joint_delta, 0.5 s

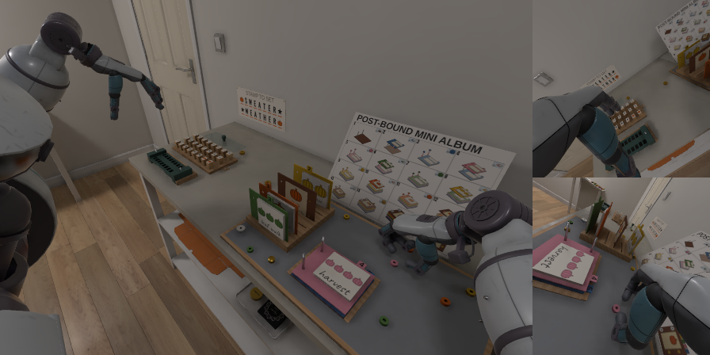R joints 112 54 -73 88 111 -68 -51, 800 -253 817, 1 3 -100, 21 98 4, 14, tips 24 34 133, 26 83 135, 9 54 93. L joints 10 77 70 125 89 -98 23, 490 527 1083, 0 0 -100, -100 0 0, 119, tips 21 14 152, 30 -130 154, 6 -130 154. Torso joints 269. Base. Camera 279 -374 1353, 53 65 -55, 76 -65 -3

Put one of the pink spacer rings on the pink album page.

R480497498510487520503501t500500500i500501500m500500501 B500500500
